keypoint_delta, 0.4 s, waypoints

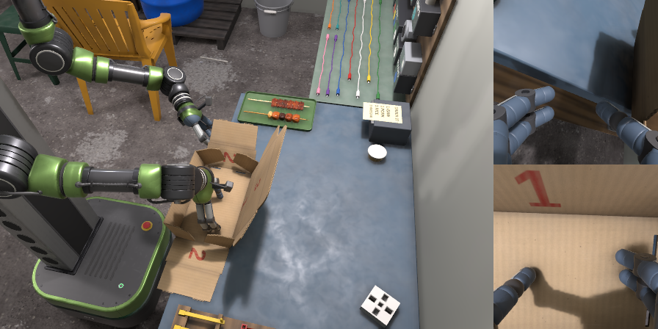R -117 884 530, 22 97 -6, -13 -3 -99, 85, tips 0 -51 144, 12 49 147, -12 53 146. L -137 898 790, 60 70 -39, -6 -45 -89, 43, tips 0 30 145, 12 -30 147, -12 -30 146. Base. Camera 1684, -3 79 61, 100 4 0

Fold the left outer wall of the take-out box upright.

R498518503495505486496497495t500502502i500500500m500496501 L553427501426513464464515465t500502500i500500500m500500500 B500500500
